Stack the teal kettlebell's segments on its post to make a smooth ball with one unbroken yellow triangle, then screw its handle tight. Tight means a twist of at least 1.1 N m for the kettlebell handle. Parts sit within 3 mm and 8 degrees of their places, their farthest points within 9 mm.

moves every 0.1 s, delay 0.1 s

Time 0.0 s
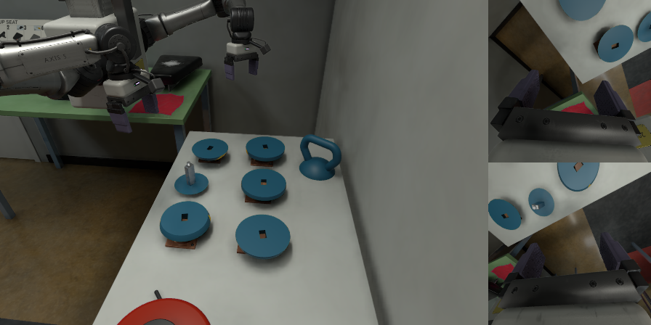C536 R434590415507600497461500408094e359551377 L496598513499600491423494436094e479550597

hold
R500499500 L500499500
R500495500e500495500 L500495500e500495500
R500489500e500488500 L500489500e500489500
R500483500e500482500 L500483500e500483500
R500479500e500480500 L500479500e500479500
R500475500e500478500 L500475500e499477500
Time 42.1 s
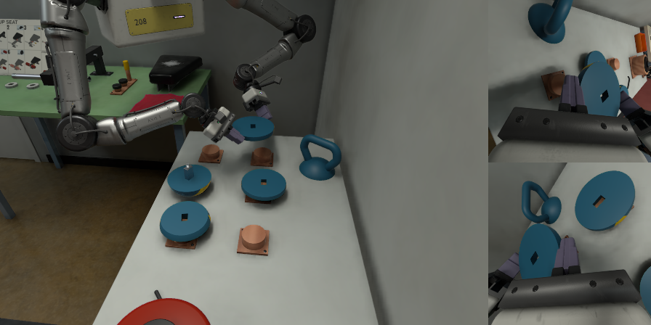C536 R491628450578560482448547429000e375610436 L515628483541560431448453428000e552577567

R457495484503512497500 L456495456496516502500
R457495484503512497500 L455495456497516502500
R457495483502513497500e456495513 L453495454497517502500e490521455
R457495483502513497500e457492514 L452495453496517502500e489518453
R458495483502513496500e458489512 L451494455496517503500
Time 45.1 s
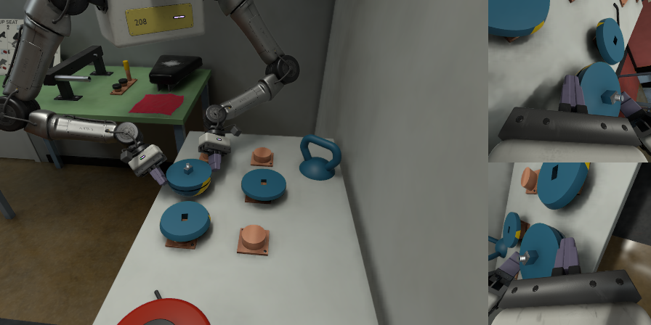C536 R438649426560559446420548462000e331601450 L475649443503559420420453462000e534599530

R501500499 L498499500
R500501499 L499500501
R498502498 L501500502
R497502498 L502501502
R495502496 L505501503
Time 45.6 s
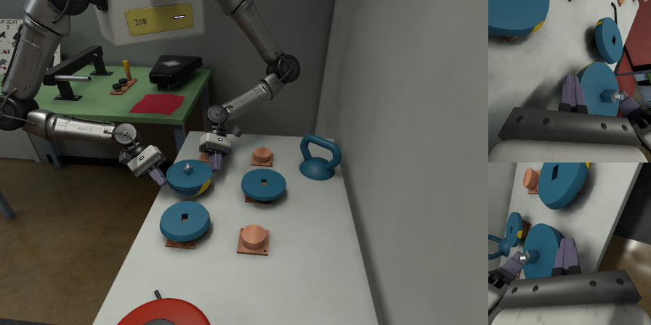C536 R437649426563558448422550462000e330600450 L475650443500558419420451465000e535599531

R493500496 L507501504
R494499497
L502499501
hold
R500500499
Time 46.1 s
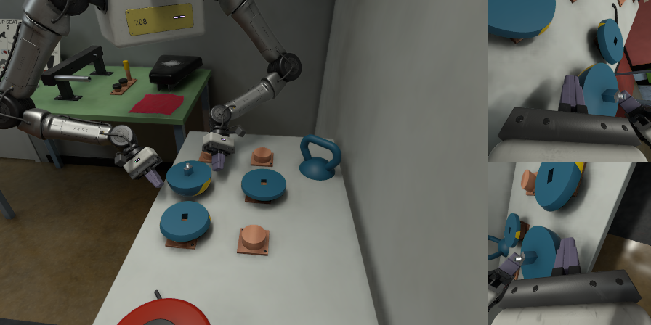C536 R435650424563558448422550462000e328599450 L477650444500558419421450465000e536598533

hold
hold
R500493500 L500494500
R501485500 L501486500
R506473499500499501500 L505473500500499500500e513488496
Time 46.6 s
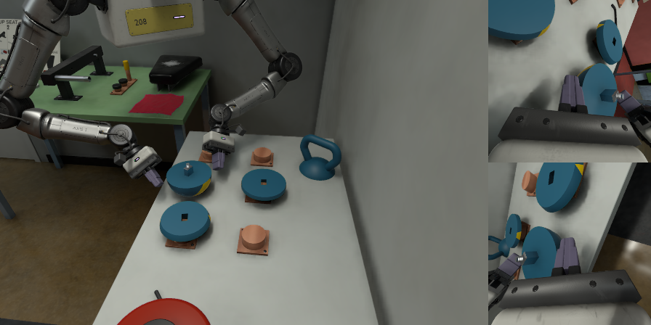C536 R435648424563558448422550462000e328598449 L477648444500558419421450465000e536598533

R513465497500497501500 L511464500501498499500
R526466494500495502500 L523465500502496498500
R538474491500492503500 L533474501502494498500
R547485490500491504500 L540486502503492498500
R550494489500490504500 L542495502503492498500
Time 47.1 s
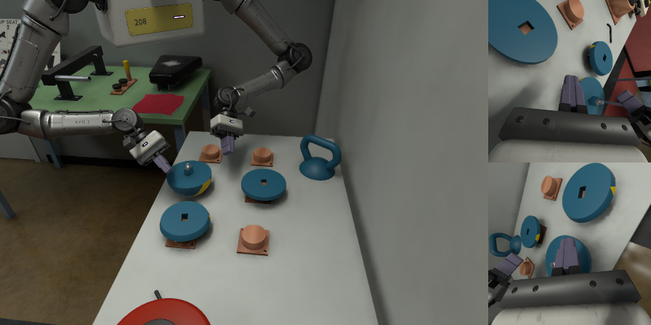C536 R450633421565561454424547454000e338599436 L490633445508561421423454456000e547588534

R551499489499490504500 L542499501503491498500
R551499489499489504500 L542500501503491498500
R550500490500490503500 L542500501503491498500
R550499489500490503500 L542500501503492499500
R551500489500490503500 L541500502503492499500
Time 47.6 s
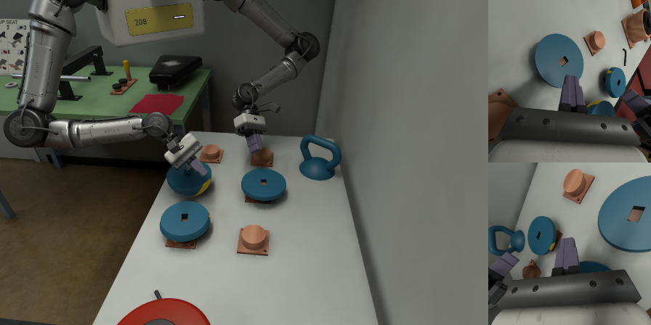C536 R474633416568564465430542442000e358601426 L510633445521564426429458444000e552582538

R550501490500490503500 L541501502503491499500
R547508491500490503500 L538508501503492499500
R541515492499492503500 L533516501503493500500
R527520495499495502500 L521520501502495500500
R513520498500497501500e514503506 L510520501
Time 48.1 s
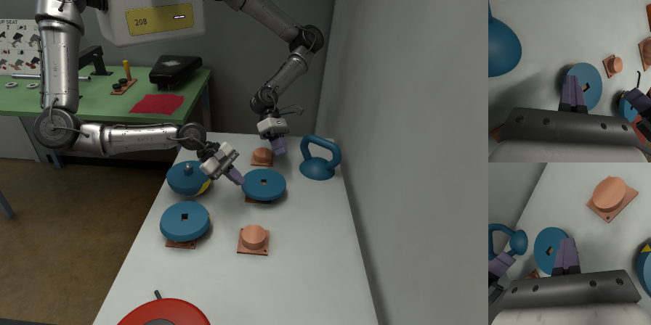C536 R499637411569568476439537430000e383598417 L530637446531568433437462432000e556577542

R502515500e504504506 L502514500
R499508500 L499507500
L500502500
hold
hold
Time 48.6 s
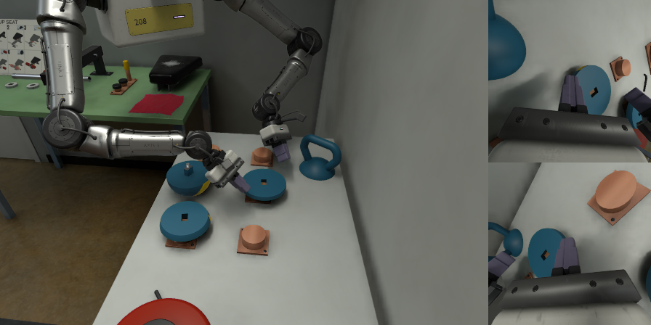C536 R500642411570568477440537429000e387599419 L531642446532568434437463432000e554579542

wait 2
R500500500
R500502500 L500501500
R501508502 L498508498
R502516503 L497516497
R503524503 L497525497e492510492
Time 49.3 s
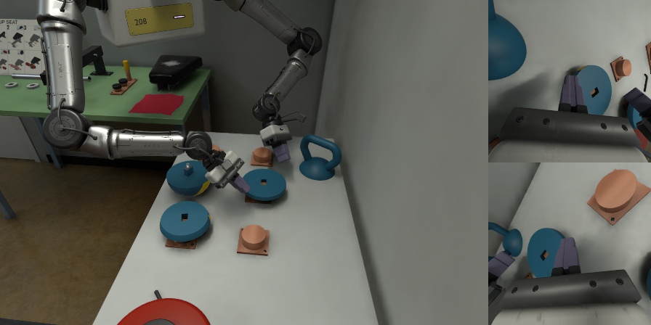C536 R501644411570568477440537429000e388600420 L530644446532568434437462432000e553581541

R502528503 L497528498
R505520506 L495519495
R507507509 L492507492
R507500508 L493500491
R507499508 L494499492
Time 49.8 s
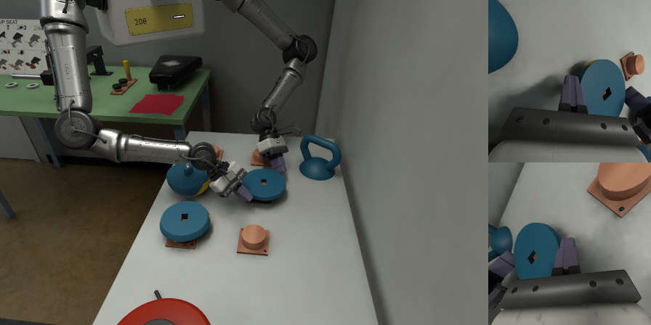C536 R502653413569568476440537429000e391602424 L529653444532568434438463431000e550585538

L493499491
hold
hold
R507493508 L493493491
R507486508 L493485491
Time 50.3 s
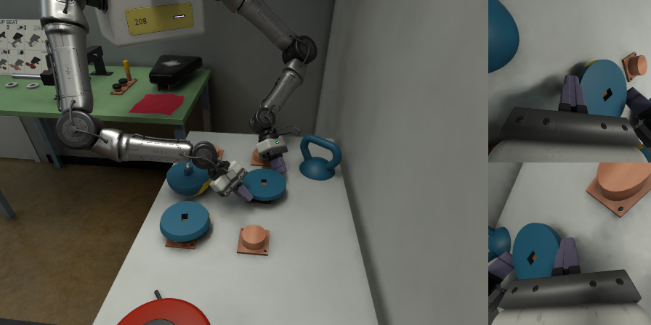C536 R502653413568569475438535430000e391602424 L529653444534569435438465430000e549585537

R508471508 L494471491
R506459508502499497500 L493459491
R498454510502501497500 L486455491497504502500
R485459512502503497500e480500498 L475459491497506502500
R471471515502505497500 L463471492497509502500
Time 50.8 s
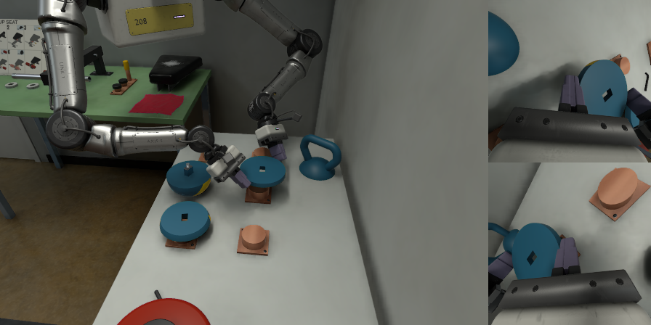C536 R499638414567569473436535431000e388600420 L527639444533569435436465431000e553580538

R461484517502507497500 L455483492497511502500
R458492517502509497500 L451491491497513502500
R457495517502509497500 L450493491497513502500
R458495517502509497500 L449494491497513503500
R458495517502509497500 L448495492497513503500
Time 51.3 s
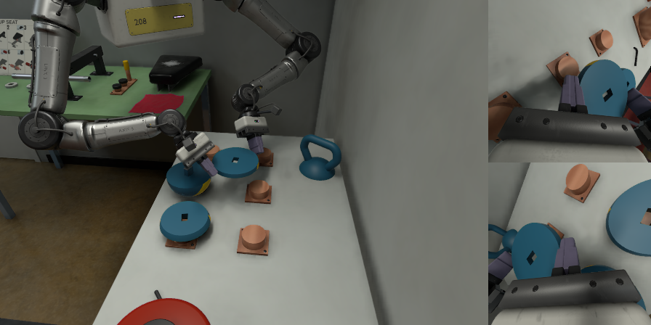C536 R475634418561569461425534443000e368602424 L507634443521569431425466443000e552581534

R458496517502509496500 L447496492497513503500e487511479
R458496517502509496500 L446495492497513503500
R458496516502509496500 L446495492497513503500
R460495516502509496500 L447495492497513503500
R469496514502507497500 L454495493498511503500
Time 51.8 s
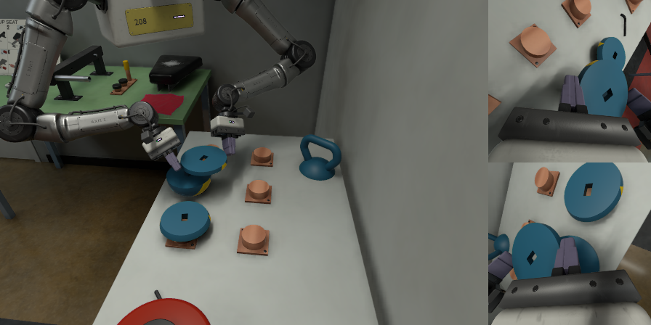C536 R446634424552569449415534460000e342600435 L483634442506569428415466460000e545587523

R480496511502505497500 L463494494498508504500
R494496508 L475494494497506504500
R503495506502500496500 L483495495
R508495505 L487495496
hold
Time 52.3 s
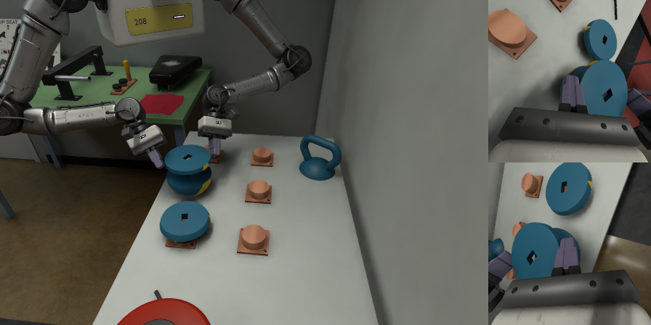C536 R438634427548569446412534466000e335598438 L476634441501569428412466466000e542589520

hold
R508498504 L487497496
R508501504 L486500496498501503500
R508505504501497496500 L486505497
R508509504 L486508497
R509509504 L487509497
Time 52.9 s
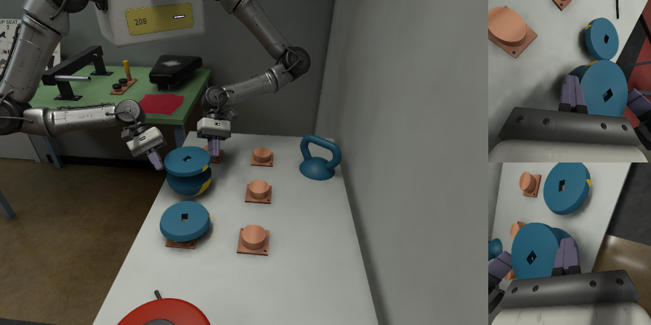C536 R437636426548569446413534465000e334598438 L475636441502569428413466465000e541590520

R509508504 L488508496
R510509504 L489509496
R510511504 L489510496
R509509504 L488509496
R509505504 L489505496498501504500
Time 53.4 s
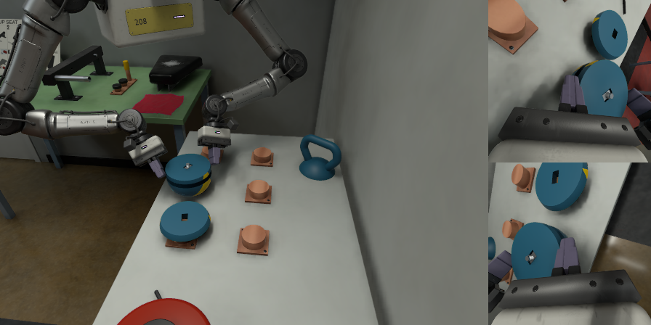C536 R437643426549569446413534464000e335599440 L475643442502569428413466465000e539593521

R507501503 L493500497
R504499502 L496499499
R502499501 L499499500
R501500500 L500500501
R499500500 L502500501
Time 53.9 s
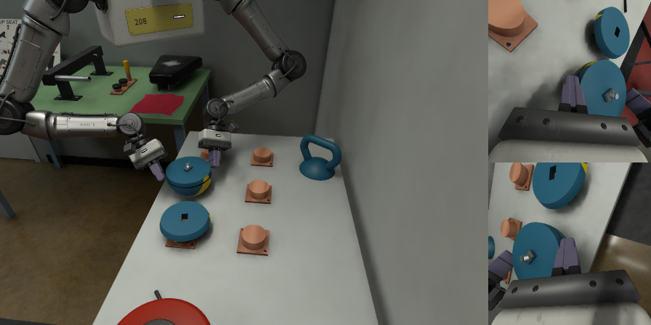C536 R437645426551568447414536464000e334598441 L475645442500568427413464466000e538593522

R497501499 L504501502
R494500498 L506501502
R492500496 L506500503
R494499497 L505499502
R497500498
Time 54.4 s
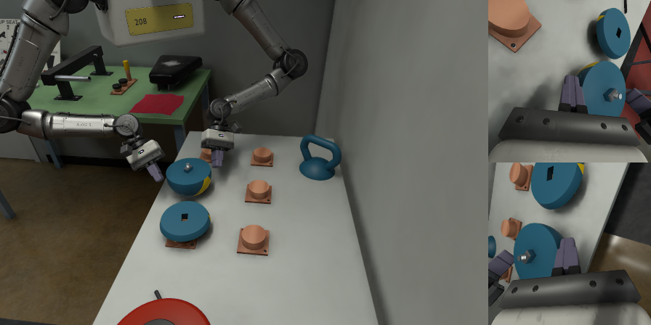C536 R435646426552568448415537464000e332597440 L477646443499568427413463467000e540592524

L501500500
hold
hold
R500492499 L500492500
R500483497 L500483497
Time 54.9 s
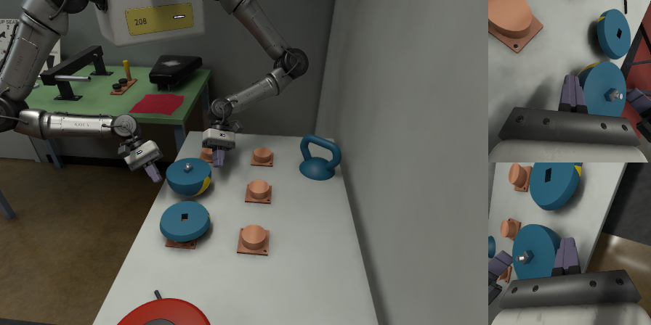C536 R434646425552568448415537464000e331596440 L478645443499568427413463467000e540592525

R502473485 L502473485
R503468472 L502468472
R505474457500499500500 L503475457500499500500
R505486448 L503487449
R505495443500499500500 L503496445500499500500
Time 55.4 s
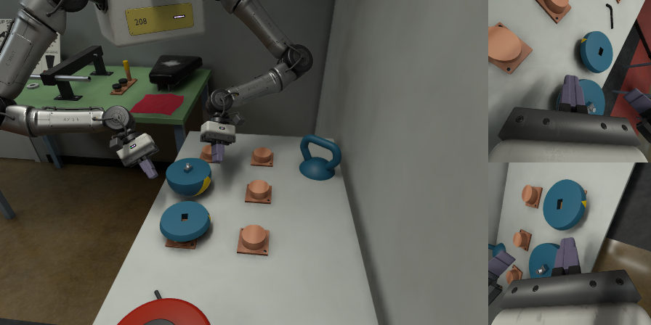C536 R436633412552568448415537463000e331590431 L479633430500568427414463466000e542587516

R505500443 L503499445500499500500
R505506444500499500500 L504505447500499500500
R505512449 L504512451500499500500
R503519465500499500500 L503519465
R501522481 L501522481
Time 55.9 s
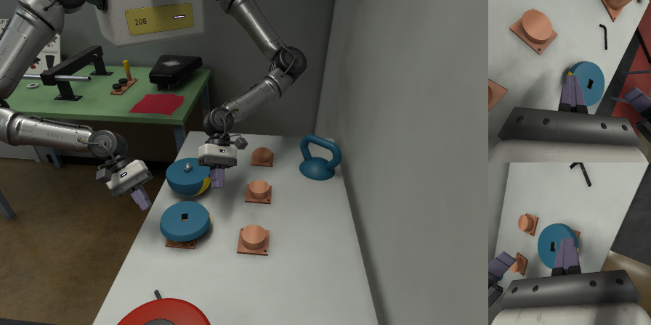C536 R438636384553568449415537462000e335583419 L480636402501568427414463464000e534584497

R500518494 L500518495
R500509499 L500510500
R500503500500500500500 L501503500499499500500
hold
L500501501500500500500
